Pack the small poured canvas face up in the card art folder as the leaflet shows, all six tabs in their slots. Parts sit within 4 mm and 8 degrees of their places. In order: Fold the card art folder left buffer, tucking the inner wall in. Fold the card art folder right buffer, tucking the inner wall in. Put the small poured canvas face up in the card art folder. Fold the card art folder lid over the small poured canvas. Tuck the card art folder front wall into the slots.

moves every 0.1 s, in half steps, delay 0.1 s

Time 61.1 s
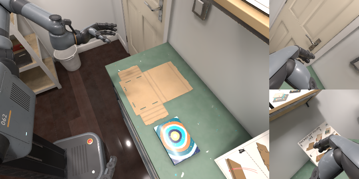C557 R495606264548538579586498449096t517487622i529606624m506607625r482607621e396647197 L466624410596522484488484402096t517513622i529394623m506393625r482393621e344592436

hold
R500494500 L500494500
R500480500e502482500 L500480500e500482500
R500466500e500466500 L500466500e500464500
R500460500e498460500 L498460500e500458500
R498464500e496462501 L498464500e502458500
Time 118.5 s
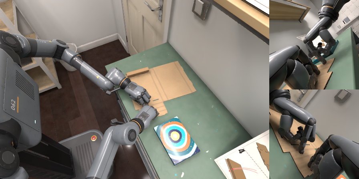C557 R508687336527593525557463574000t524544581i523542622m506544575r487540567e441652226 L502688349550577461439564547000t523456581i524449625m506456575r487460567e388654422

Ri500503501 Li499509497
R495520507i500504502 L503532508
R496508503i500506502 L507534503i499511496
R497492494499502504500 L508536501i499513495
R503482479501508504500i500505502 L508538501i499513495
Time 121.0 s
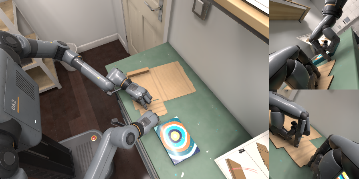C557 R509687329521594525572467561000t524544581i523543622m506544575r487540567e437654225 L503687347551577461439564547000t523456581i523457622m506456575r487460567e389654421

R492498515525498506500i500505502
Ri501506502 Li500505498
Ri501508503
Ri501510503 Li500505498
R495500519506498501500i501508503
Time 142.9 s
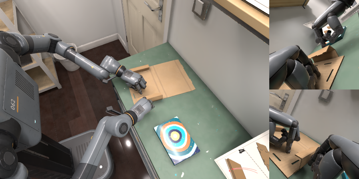C557 R503682348525587542572455552000t523544580i524548624m506544575r487540567e428667240 L497687370546585475426553542000t523457581i523455623m506456575r487460567e378648429

R504516511i501506502 Li500501500
R509512494496500501500
R516504473492500499500 Li500499501
R520490462 Li500501500
R519468466498500500500i500502501
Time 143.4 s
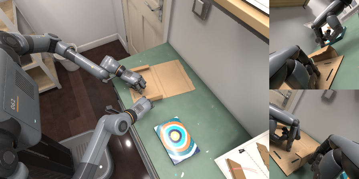C557 R503682346525589537571457555000t523544580i524553625m506544575r487540567e430666239 L497687370546585474426553542000t523456581i523454624m506456575r487460567e378648429

R514468477i500497499 L505546493
R509486490498500502500
Ri500494498
Ri500496499
Ri500496499
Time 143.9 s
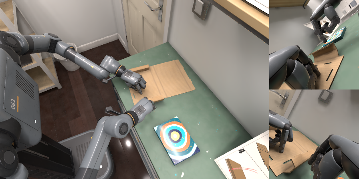C557 R505676342525590536572457555000t523544580i524549624m506544575r487540567e432663235 L497687370546585474426553542000t523456581i523454623m506456575r487460567e378648429

Ri500498499
Ri500499500 Li500499500
R510506498
hold
Li500499501
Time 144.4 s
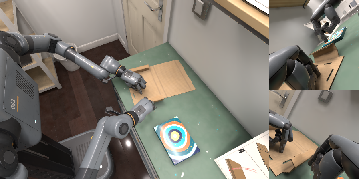C557 R505676342525590536572457555000t523544580i524547624m506544575r487540567e432663235 L497687370546585474426553542000t523456581i523454623m506456575r487460567e378648429

Ri500499500 Li500497501
R506506501 L501548496
R507506503502500502500 Li500498501
R505508505509500503500i500499500 Li500497501
R503510508513502506500 Li500498501
R503512508517502505500 L505546493i500501500
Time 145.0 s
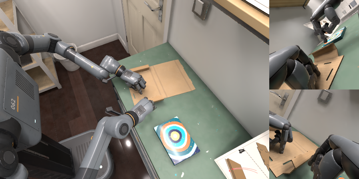C557 R505677343525589539572456554000t523544580i524547624m506544575r487540567e431663235 L497687370546585474426553542000t523456581i523453624m506456575r487460567e378648429

R504512510517500505500 Li500500499
R503514508511500504500 Li500501500
R505514507502500502500 Li500502499
R504510511489500498500 Li500497501
R503506518477500496500 Li500499500
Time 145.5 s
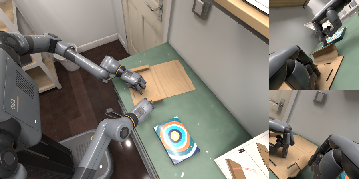C557 R503678345522585548574453549000t523544580i523547624m506544575r487540567e427666237 L497687370547585474426553542000t523456581i523453624m506456575r487460567e378648429

R502504522473500494500e536498520
R501506520472500493500e536496522 Li500497501
R502508522470500493500e537498528
R500510524468500493500i500499500e539498536 Li500503499
R500512524470500493500e535498537 Li500497501
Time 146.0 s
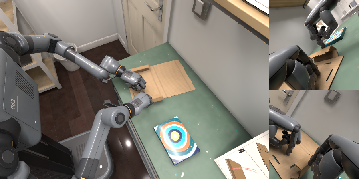C557 R502678349529592527571460559000t523544580i523547624m506544575r487540567e436665243 L497687370547585474427553542000t523456581i524452624m506456575r487460567e378648429

R502514522473500494500 Li500504498
R503518518473500496500 Li500499500
R504518513477502496500 Li500506498
R505516505485502496500 Li499507497
R506514501494500501500 Li499508497
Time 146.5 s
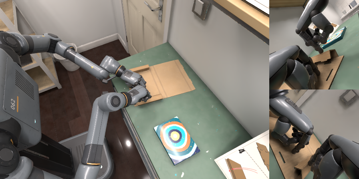C557 R501679354535593505569471567000t523544580i523547624m506544575r487540567e443665252 L497687370547585474427553542000t523456581i524452624m506456575r487460567e378648429

R508512499 Li500505498
Li500506498
Li499507497
Li499509496
R508514501 Li499510495
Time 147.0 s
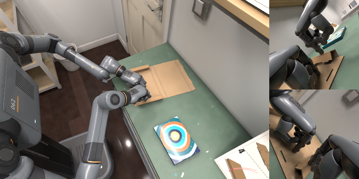C557 R501679354536593503568472567000t523544580i523547624m506544575r487540567e444665253 L497687370547585474427553542000t523456581i523454624m506456575r487460567e378648429

R508516501 Li499511495
R508516501 Li499510495
R508516501
hold
Li499511494
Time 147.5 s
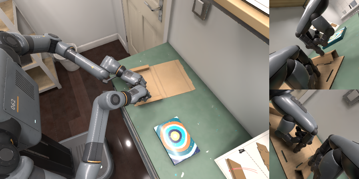C557 R501680355535593503568472567000t523544581i523547624m506544575r487540567e444665253 L497687370547585474427553542000t523456581i523455623m506456575r487460567e378649429

Li499512494
hold
Li499513494
hold
R506508501i500501500 Li499511494
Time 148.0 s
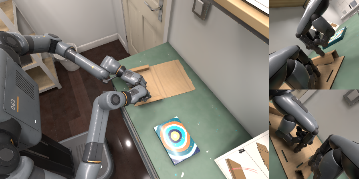C557 R501680355535593503568472567000t523544581i523547624m506544575r487540567e444665253 L497687370547585474427553542000t523456581i523455623m506456575r487460567e378649429

Li499511494
R507508503
R505508505500500502500
Ri500502501
Li499509495
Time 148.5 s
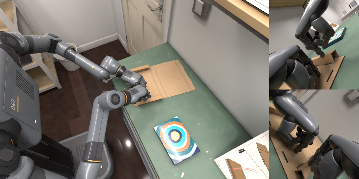C557 R501680355535594503569472567000t523543581i523546624m506544575r487540567e444665254 L497687370547585474427553542000t523456581i523455623m506456575r487460567e378649429

hold
Ri500501500 Li499510495
Li499509495
R507508503 Li499510495
R505508503502500502500i500502501 Li499511494
R505508503504500501500 Li499510495
R505508503504500501500
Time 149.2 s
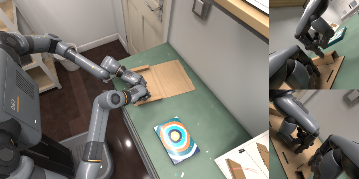C557 R501680356535594504569472567000t523543581i523547624m506544575r487540567e443665254 L497687370547585474427553542000t523456581i523455623m506456575r487460567e378649429

Ri500501500
Li499511495
R507506503
Ri500502500 Li499512494
hold
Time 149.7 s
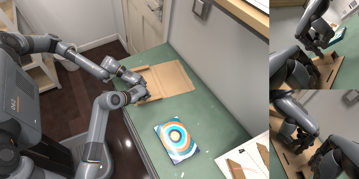C557 R500681356535594506569471566000t523544581i523547624m506544575r487540567e443666254 L497687370547585474427553542000t523456581i523455623m506456575r487460567e378649429

R507510503500500502500 Li499513493
R505514503502500502500i500503501
R505516503505500503500
R505520503505500503500 Li499513493
R507522503i500502500
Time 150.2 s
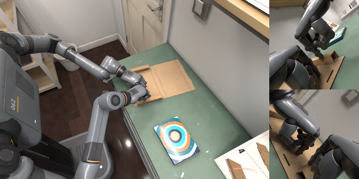C557 R500681357534594508569469566000t523544581i524548624m506544575r487540567e442666254 L497687369547585474427553542000t523456581i523456623m506456575r487460567e378649429

R508520499
hold
R510508496i500499499
R509494494 L500548498
R509478490502500502500i500498499
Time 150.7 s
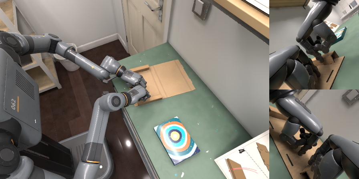C557 R500683358534594509569469566000t523544580i524549624m506544575r487540567e441666254 L497687370547585474427553542000t523456581i523455623m506456575r487460567e378649429

R511462484515500506500
R513458480526500508500 Li499513493
R510474486517500505500 Li499513493
R506494497507500503500
hold
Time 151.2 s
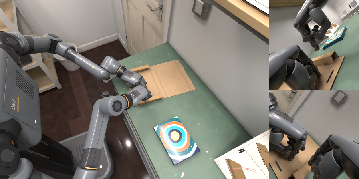C557 R501674354530593521570464561000t523544581i523547624m506544575r487540567e440666249 L498687369547585474427553542000t523456581i523456622m506456575r487460567e378649429

hold
hold
hold
R505502503
hold
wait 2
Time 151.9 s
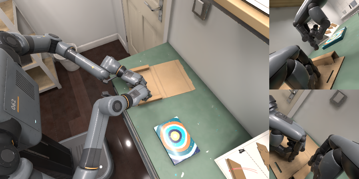C557 R501674355530593521570463561000t523543581i523547624m506544575r487540567e440666249 L498687369547585474427553542000t523456581i523456622m506456575r487460567e378649429

R504502487500498500500e501492480 L495542493
R504500475502496500500 L491534483
R503500469502496500500 L486532468
R501498467502494500500 L482532456
R503496467 L482530452
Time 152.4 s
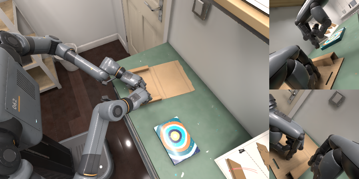C557 R501674350530593523568462563000t523543581i523547624m506544575r487540567e439664244 L496687366546585475426552542000t523456581i523458621m506456575r487460567e378650428

R503498469502496502500 L484528454
R503498469504496499500 L489518469
R501498469504496499500 L493502483i499507496
R501498469502496500500 L496482487
R499496472502494500500 L496460489i500504498
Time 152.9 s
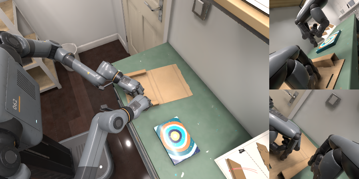C557 R501672341529592527566461564000t523543581i523547624m506544575r487540567e435661234 L494686359544587476425550542000t523457581i523462619m506456575r487460567e376655424

R497496472502494500500 L494446489500500500500i500496502
R497496472502496500500 L494448489i500494503
R499498482 L499468492i500495503
R501500494
Li500499501
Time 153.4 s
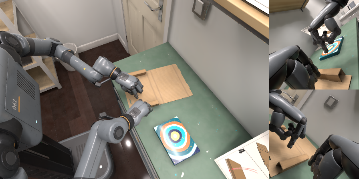C557 R501671335528591529563459566000t523543581i523547624m506544575r487540567e433657226 L493675356544587476425550542000t523456581i523454623m506456575r487460567e378653425

Li500499500
hold
Li500501500
R498500500 L498500498i500501500
R496500499 L497498496i500501500
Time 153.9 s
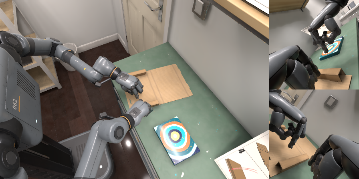C557 R501671335528591529563459566000t523543581i523547624m506544575r487540567e433657226 L493675356544587476425550542000t523456581i523454623m506456575r487460567e378652426

R496500499 L497498496i500499500
hold
hold
R500500500 L500500500i500499500
B505500500
B515500500
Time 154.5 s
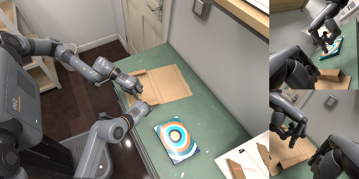C557 R500671335528591529563459566000t523543581i523547624m506544575r487540567e432657226 L492674356544587476425550542000t523457581i523453624m506456575r487460567e378653425

B524500501
B522500503
hold
hold
hold
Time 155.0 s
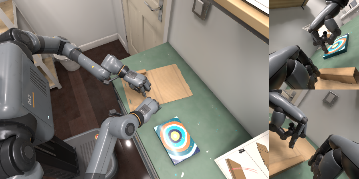C557 R510672338527592529564460566000t523543581i523547624m506544575r487540567e441657229 L502676360543587476424550542000t523457581i523453624m506456575r487460567e386653428

hold
hold
hold
hold
hold
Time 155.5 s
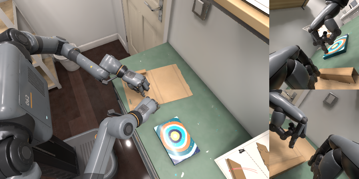C557 R508672338528592529563460566000t523543581i523547624m506544575r487540567e440657229 L501675359544587476424550542000t523457581i523453624m506456575r487460567e386653428

hold
hold
Rt500501500i500501500
Rt500501507i501510503
Rt498490530i503528505
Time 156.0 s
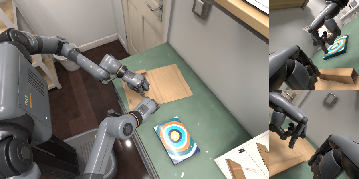C557 R508671338528591529563459566000t523543581i523547624m506544575r487540567e440657229 L500675359544587476425550543000t523457581i523453624m506456575r487460567e386653428

Rt494465542i505548502
Rt494446533i504547498
Rt496455515i503532496
Rt499474500i502518496
Rt500490497i501509497
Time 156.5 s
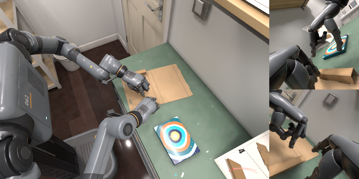C557 R508671338528591529563459566056t517497624i528596626m506544575r487540567e440657229 L500674359544587476425550543000t523457581i523453624m506456575r487460567e386653428

hold
Rt500497499
Rt500499500
Rt500499500
R502500500t500507502i499496501 L500500498
R519500493494488501500t500515502i499488502 L506498477
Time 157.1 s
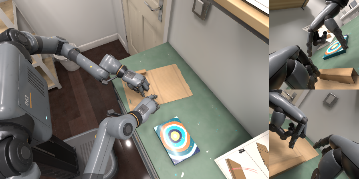C557 R508671338528591529563459566071t517487622i529605624m506544575r487540567e440657229 L500674359544587476425550542000t523457581i523453624m506456575r487460567e386653428

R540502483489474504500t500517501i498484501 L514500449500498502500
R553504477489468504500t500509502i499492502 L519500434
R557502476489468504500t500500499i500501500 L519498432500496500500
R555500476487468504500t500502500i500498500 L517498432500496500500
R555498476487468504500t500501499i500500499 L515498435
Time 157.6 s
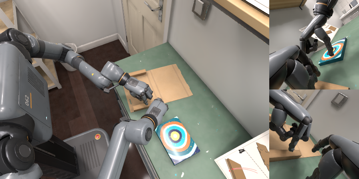C557 R518672333520595526548468581050t517502624i528593626m506544575r487540567e455639222 L504674346544587477423549541000t523457581i523453624m506456575r487460567e393660418

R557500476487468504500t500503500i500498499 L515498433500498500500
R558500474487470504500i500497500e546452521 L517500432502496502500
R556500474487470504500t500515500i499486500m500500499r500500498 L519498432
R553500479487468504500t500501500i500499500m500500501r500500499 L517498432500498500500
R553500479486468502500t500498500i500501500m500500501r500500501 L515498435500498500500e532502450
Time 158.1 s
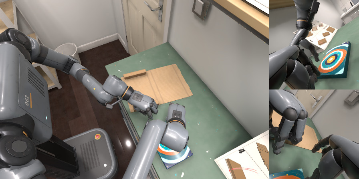C557 R534672326510598518523481595042t517507624i527587625m506544575r487540566e469622226 L509674327543588479422548540000t523457581i523453624m506456575r487460567e402666402

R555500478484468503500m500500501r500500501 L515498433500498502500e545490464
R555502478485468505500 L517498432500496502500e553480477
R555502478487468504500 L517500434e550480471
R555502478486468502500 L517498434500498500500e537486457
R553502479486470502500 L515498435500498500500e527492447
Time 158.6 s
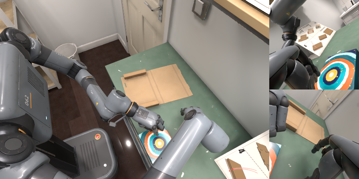C557 R549673319502600507493493600044t517505624i527588625m506544575r487540567e481622242 L514674309543588480420547538000t523457581i523453624m506456575r487460567e415663392

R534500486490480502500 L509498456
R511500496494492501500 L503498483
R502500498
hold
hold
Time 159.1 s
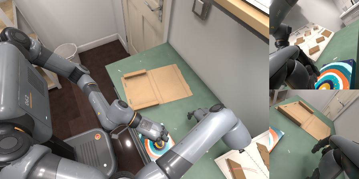C557 R556673316499600500477500597044t517505624i527588625m506544575r487540567e486619255 L516673299543588481420547537000t523457581i523453624m506456575r487460567e419662384

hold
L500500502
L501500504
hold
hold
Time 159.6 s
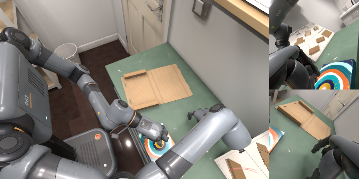C557 R556673316500600500477500597044t517505624i527588625m506544575r487540567e486619255 L516673300543588481420547537000t523457581i523453624m506456575r487460567e419662384

hold
R476502490 L476504488
R452504480 L454508477500498500500
R441504474 L444506471
R441504476502498500500 L444506471
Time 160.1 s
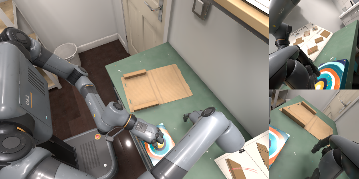C557 R550674313500600499477501597044t517505624i527588625m506544575r487540567e484620248 L510674297543588481419547536000t523457581i523453624m506456575r487460567e416664383

R443506477 L447508475
R450506480 L454508477e481512493
R470504489 L471504485e491506497
hold
R500500500
